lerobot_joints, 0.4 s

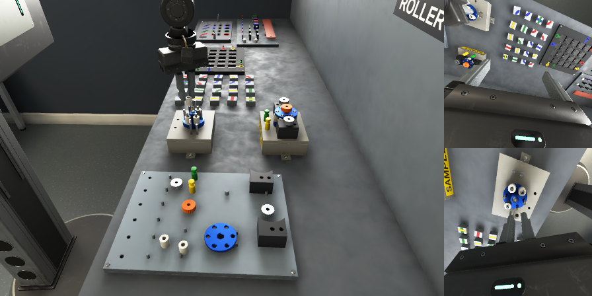R joints 105 -5 -111 87 -68 16 67, 500 23 106, 0 0 -100, -90 -43 0, 15. L joints 132 15 -131 76 -74 46 143, 590 229 332, 0 0 -100, 0 100 0, 110. Torso joints 759. Base. Camera 573 -645 449, 2 79 -62, 100 -3 -2
{"right_j1.pos": 104.7, "right_j2.pos": -5.4, "right_j3.pos": -111.5, "right_j4.pos": 86.9, "right_j5.pos": -67.7, "right_j6.pos": 15.8, "right_j7.pos": 67.3, "right_grip.pos": 13, "left_j1.pos": 132.4, "left_j2.pos": 14.8, "left_j3.pos": -130.7, "left_j4.pos": 76.5, "left_j5.pos": -74.4, "left_j6.pos": 45.8, "left_j7.pos": 143.0, "left_grip.pos": 100, "t1.pos": 758.7, "forward.pos": 0.0, "left.pos": 0.0, "turn_left.pos": 0.0}

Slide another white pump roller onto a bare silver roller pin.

{"right_j1.pos": 103.5, "right_j2.pos": -5.7, "right_j3.pos": -112.1, "right_j4.pos": 86.3, "right_j5.pos": -67.3, "right_j6.pos": 14.8, "right_j7.pos": 67.1, "right_grip.pos": 0, "left_j1.pos": 132.4, "left_j2.pos": 14.8, "left_j3.pos": -130.7, "left_j4.pos": 76.5, "left_j5.pos": -74.4, "left_j6.pos": 45.8, "left_j7.pos": 143.0, "left_grip.pos": 100, "t1.pos": 758.7, "forward.pos": 0.1, "left.pos": 0.0, "turn_left.pos": 0.0}
